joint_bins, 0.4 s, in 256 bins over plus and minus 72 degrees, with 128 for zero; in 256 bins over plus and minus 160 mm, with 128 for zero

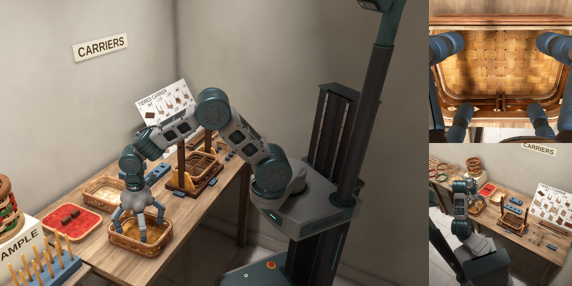R joints -30 54 35 96 0 48 -109, 587 -84 863, 0 0 -100, 9 100 0, 112, tips 0 -65 157, 65 0 157, 0 65 157, -65 0 157. Torso joints 584. Base. Camera 739 766 1646, -39 -78 -49, -90 44 2

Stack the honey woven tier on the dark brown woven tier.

128 128 130 128 128 126 128 181 128 126 128 130 128 128 128 130 128 126 128 128 128 128 128 128
